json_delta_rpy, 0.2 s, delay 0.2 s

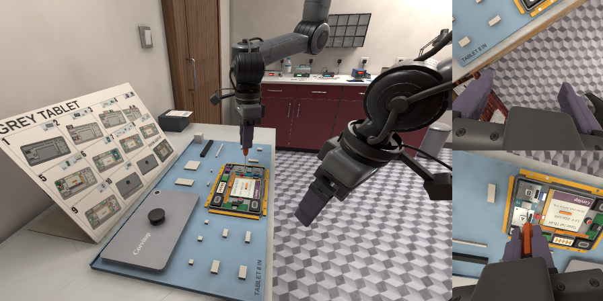R 242 -59 121, 0 -1 -100, -27 96 -1, 16. L 109 214 137, 18 -21 -96, -77 -64 0, 94. Base. Camera 254 511 395, 7 -88 -47, -100 -8 -1

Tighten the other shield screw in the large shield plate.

{"right": {"position": {"x": -0.1, "y": -0.1, "z": -2.8}, "rotation": {"roll": 0.0, "pitch": 0.1, "yaw": -10.7}, "grip": 0.15}}
